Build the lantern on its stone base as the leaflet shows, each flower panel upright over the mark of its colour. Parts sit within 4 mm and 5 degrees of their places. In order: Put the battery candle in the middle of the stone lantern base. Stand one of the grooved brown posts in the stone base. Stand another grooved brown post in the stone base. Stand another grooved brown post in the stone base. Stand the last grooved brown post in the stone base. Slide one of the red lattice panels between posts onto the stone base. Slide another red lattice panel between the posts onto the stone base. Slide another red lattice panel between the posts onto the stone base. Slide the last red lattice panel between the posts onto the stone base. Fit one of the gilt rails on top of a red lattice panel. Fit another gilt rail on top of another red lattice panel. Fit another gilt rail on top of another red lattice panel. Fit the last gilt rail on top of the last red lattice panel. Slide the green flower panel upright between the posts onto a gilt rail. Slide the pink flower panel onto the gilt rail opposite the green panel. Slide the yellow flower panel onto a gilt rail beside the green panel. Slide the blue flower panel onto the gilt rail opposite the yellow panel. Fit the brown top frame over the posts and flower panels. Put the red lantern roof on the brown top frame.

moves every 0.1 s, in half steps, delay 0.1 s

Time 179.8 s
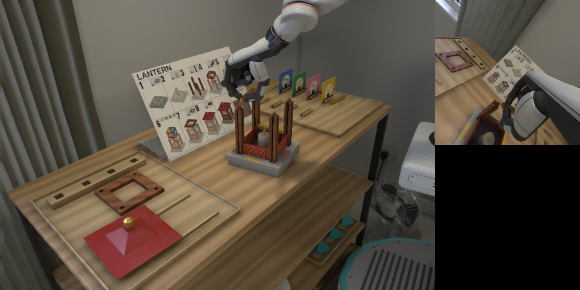C529 R512595489495600504415493553001t524550654i526580656m510564589r486561579l469560573e641493460

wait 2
R502500500
R502500500500502500500
R502500500502504500500
R502500502502504500500
R502500502500504500500
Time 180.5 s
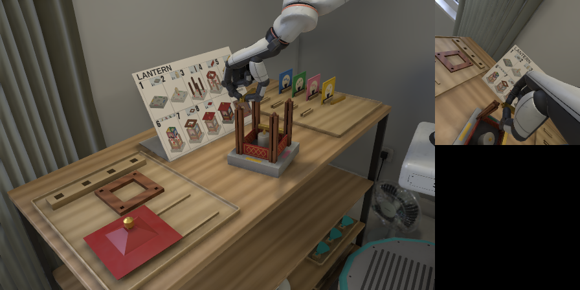C529 R512595489495600505416493554001t524550654i526580656m510564589r486561579l469560573e641493460

R502500500500504500500
R502500500502504500500
hold
R502500500502502500500
R502502500500504500500
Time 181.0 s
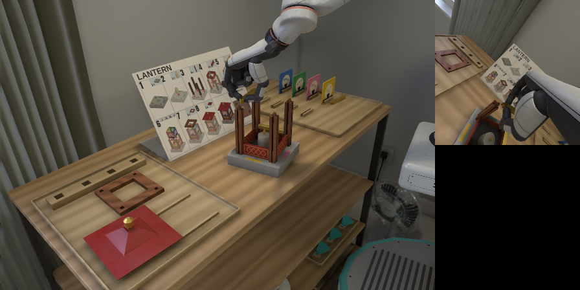C529 R512596489495600506418493557001t524550654i526580656m510564589r486561579l469560573e640494460

R502502502500504498500
R502502502502504498500
R502502500502504500500
R502506500
R502508502
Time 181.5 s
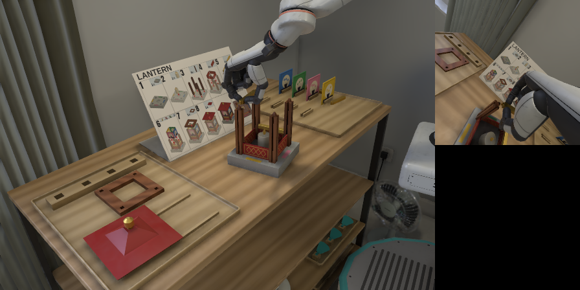C529 R512597489496600507420493560001t524550654i526580656m510564589r486561579l469560573e638494460

R502508502
R504508502
R504510502
R502510502
R502506500
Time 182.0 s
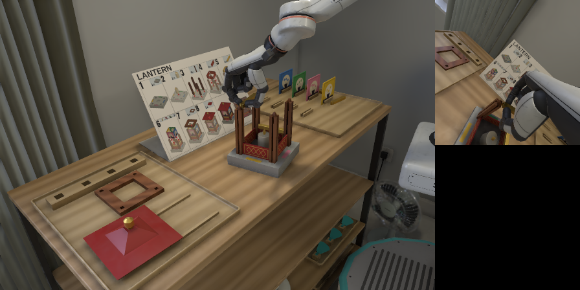C529 R512600489497600507420493560001t524550654i526580656m510564589r486561579l469560573e637494460

R502502500
hold
hold
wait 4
R502496500502500500500
R502496500504500498500
